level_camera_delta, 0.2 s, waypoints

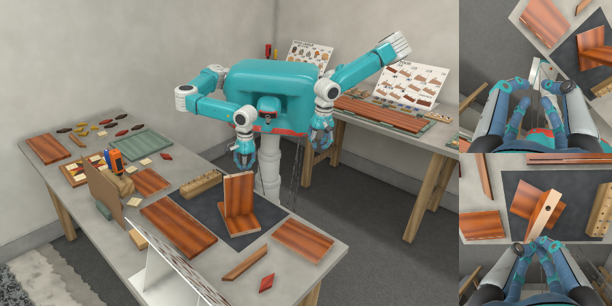R 46 714 1058, -1 100 -2, 4 2 100, 0, tips 0 -1 122, 9 0 126, 0 8 123, -9 0 125. L 323 620 1061, -1 100 0, -73 -1 -68, 29, tips 0 21 123, 22 0 123, 0 -21 123, -21 0 123. Base. Camera 967, -1 52 85, 100 2 0

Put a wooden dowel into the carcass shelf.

R468513530500500500501t500495500i504500499m500504500r498500499 L499499501500500500501t500500500i500500500m500499500r500500500 B500500500
